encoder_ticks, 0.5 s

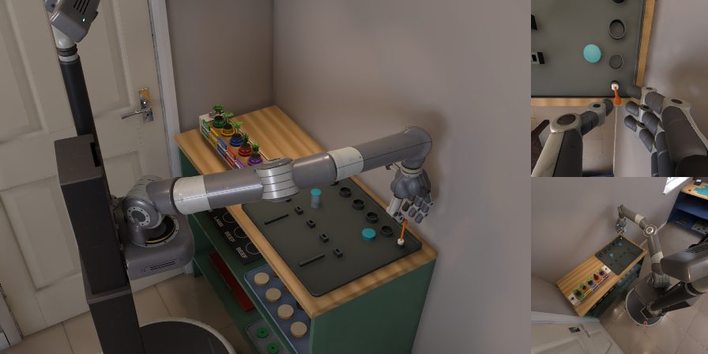R joints 36 67 66 46 -88 101 -36, 798 -183 143, 10 2 -99, 98 16 11, 20, tips 0 -23 176, 30 21 178, 0 21 178, -30 21 178. Torso joints 741. Base. Camera -47 -1231 1309, 27 73 -62, 94 -35 0
2462,2816,2797,2571,1046,3193,1639,20,0,-23,176,30,21,178,0,21,178,-30,21,178,741,0,0,2048

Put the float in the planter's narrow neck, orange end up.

2470,2830,2795,2591,1051,3163,1660,26,0,-24,176,30,22,178,0,23,178,-30,22,178,741,0,0,2048
